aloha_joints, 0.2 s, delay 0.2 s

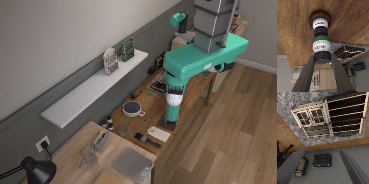R joints 6 51 29 0 -52 -6, 599 -265 164, 48 -5 -87, 1 100 -5, 80. L joints -46 1 95 0 -50 0, 311 -125 130, 50 -52 -69, 72 69 0, 36. Torso joints 444. Base. Camera -696 928 1395, 63 -43 -65, -56 -83 0
[-0.808, 0.012, 1.663, 0.000, -0.871, 0.003, 0.45, 0.110, 0.898, 0.511, 0.000, -0.900, -0.111, 1.00, 0.444, 0.000, 0.000, 0.000]

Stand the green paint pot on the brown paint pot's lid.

[-0.810, 0.013, 1.649, -0.004, -0.858, 0.006, 0.32, 0.109, 0.898, 0.510, -0.002, -0.900, -0.109, 1.00, 0.444, 0.000, 0.000, 0.000]
